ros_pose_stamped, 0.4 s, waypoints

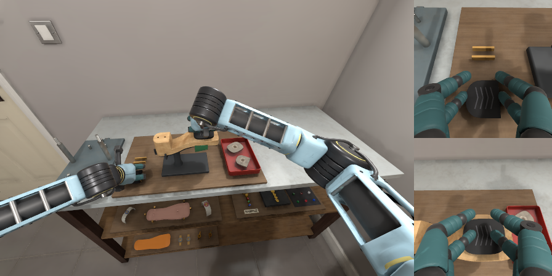R 600 -45 207, 70 0 -71, 0 -100 0, 21, tips 19 -19 131, 19 19 131, -19 19 131, -19 -19 131. L 548 229 49, 69 -1 -73, -1 -100 0, 34, tips 19 25 131, 19 -25 131, -19 -32 132, -19 32 132. Base. Camera 138 -8 535, 76 -9 -64, -11 -99 0
right_pose: {position: {x: 0.6001, y: -0.0454, z: 0.2069}, orientation: {x: 0.926, y: -0.002, z: 0.379, w: 0.000}}
right_gripper: {position: 0.0212}
right_thumb: {thumb_x: 0.0186, thumb_y: -0.0186, thumb_z: 0.1313}
right_index: {index_x: 0.0186, index_y: 0.0187, index_z: 0.1310}
right_middle: {middle_x: -0.0186, middle_y: 0.0191, middle_z: 0.1307}
right_ring: {ring_x: -0.0186, ring_y: -0.0190, ring_z: 0.1313}
left_pose: {position: {x: 0.5475, y: 0.2289, z: 0.0494}, orientation: {x: 0.929, y: -0.003, z: 0.370, w: 0.002}}
left_gripper: {position: 0.0339}
left_thumb: {thumb_x: 0.0186, thumb_y: 0.0252, thumb_z: 0.1308}
left_index: {index_x: 0.0186, index_y: -0.0249, index_z: 0.1306}
left_middle: {middle_x: -0.0186, middle_y: -0.0319, middle_z: 0.1323}
left_ring: {ring_x: -0.0186, ring_y: 0.0319, ring_z: 0.1324}
base: {forward: 0.0000, left: 0.0000, turn_left: 0.000}

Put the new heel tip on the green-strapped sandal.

right_pose: {position: {x: 0.6008, y: -0.0460, z: 0.2051}, orientation: {x: 0.926, y: -0.002, z: 0.378, w: 0.002}}
right_gripper: {position: 0.0216}
right_thumb: {thumb_x: 0.0186, thumb_y: -0.0188, thumb_z: 0.1314}
right_index: {index_x: 0.0186, index_y: 0.0193, index_z: 0.1311}
right_middle: {middle_x: -0.0186, middle_y: 0.0185, middle_z: 0.1315}
right_ring: {ring_x: -0.0186, ring_y: -0.0195, ring_z: 0.1320}
left_pose: {position: {x: 0.5440, y: 0.2300, z: 0.1218}, orientation: {x: 0.929, y: -0.003, z: 0.370, w: 0.002}}
left_gripper: {position: 0.0342}
left_thumb: {thumb_x: 0.0186, thumb_y: 0.0255, thumb_z: 0.1309}
left_index: {index_x: 0.0186, index_y: -0.0254, index_z: 0.1309}
left_middle: {middle_x: -0.0186, middle_y: -0.0052, middle_z: 0.1247}
left_ring: {ring_x: -0.0186, ring_y: 0.0062, ring_z: 0.1243}
base: {forward: -0.0001, left: 0.0001, turn_left: 0.000}
